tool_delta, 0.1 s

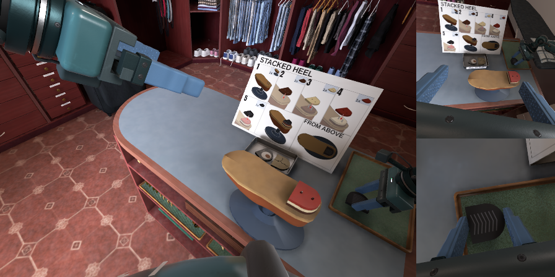R 436 523 302, -32 92 24, 58 0 81, 54. L -53 117 258, 68 56 48, 58 -1 -81, 110. Base. Camera 572, 0 69 73, 100 0 0

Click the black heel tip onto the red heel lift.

R501499499500500500486 B500500500
